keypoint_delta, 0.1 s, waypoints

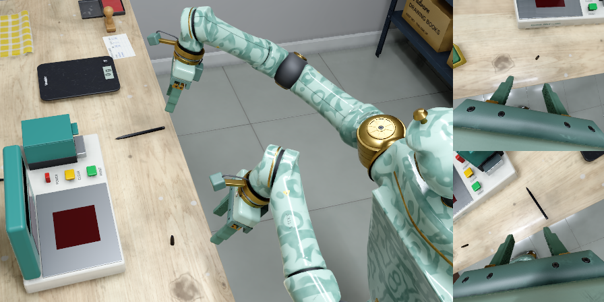R -82 871 1036, -29 95 -12, -2 12 99, 60. L 40 896 681, -47 88 5, 7 -2 100, 60. Camera 1895, 4 71 70, 100 -6 0

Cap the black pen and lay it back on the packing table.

R502515500499500501499500501 L502516501500500500501500500
